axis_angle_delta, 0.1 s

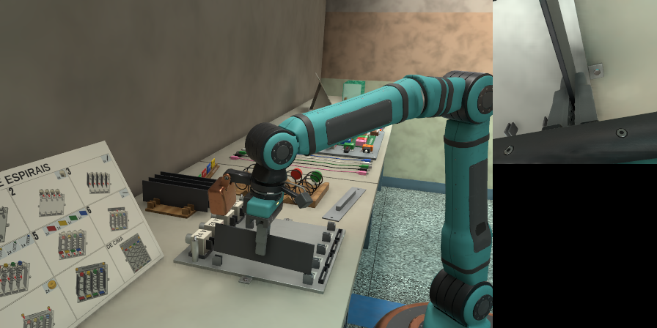R 620 367 920, 5 -1 -100, 21 98 0, 3. Base. Camera 543 1214 1348, 13 -95 -27, -99 -14 2

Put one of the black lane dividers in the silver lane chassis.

position: -0.1 0.1 -1.2; rotation: 0.00 -1.00 -0.03 0.2; gripper: 0.0
base: 0.0 0.0 0.0
